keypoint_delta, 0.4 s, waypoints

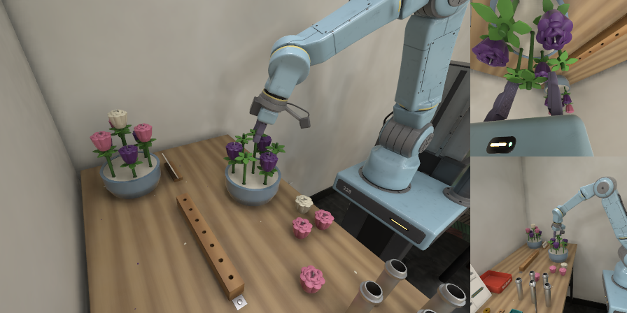R 67 274 521, -27 96 2, -8 -1 -100, 51. Base. Camera 482, 2 54 84, 100 -3 0

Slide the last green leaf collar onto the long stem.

R500505500500500495500500505 B500500500
